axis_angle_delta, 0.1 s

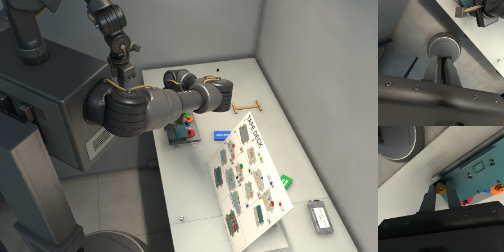R 467 -143 55, 0 0 -100, 94 33 0, 23. L 372 5 314, 0 0 -100, -34 -94 0, 19. Base. Camera -451 -736 1231, 61 34 -72, 50 -87 1

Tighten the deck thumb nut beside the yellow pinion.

right position: -0.1 -0.2 0.0; rotation: 0.00 0.00 -1.00 30.8; gripper: 0.0
left position: -0.1 0.0 0.0
base: 0.0 0.0 0.0
